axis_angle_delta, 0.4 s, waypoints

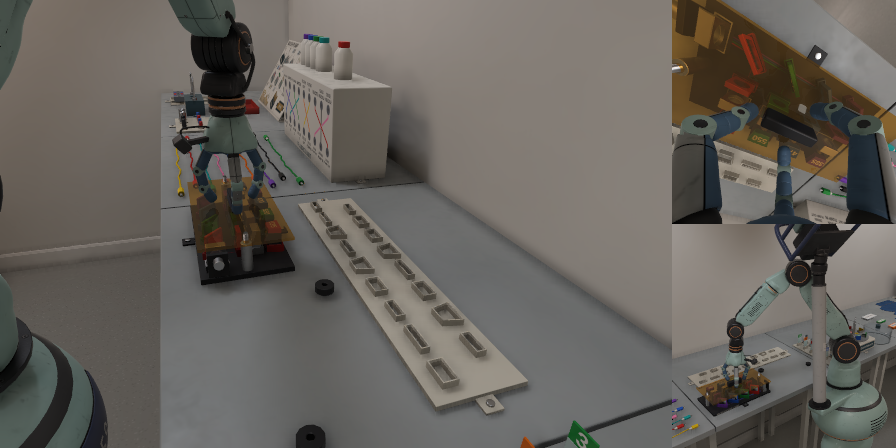R 279 357 84, 0 1 -100, 3 100 1, 66, tips 0 -41 146, 36 21 146, -35 21 146. Base. Camera 185 -399 393, 32 84 -43, 94 -35 3

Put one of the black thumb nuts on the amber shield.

position: 0.0 0.0 0.7; thumb: 0.0 0.1 0.0; index: 0.0 0.0 0.0; middle: 0.0 0.0 0.0
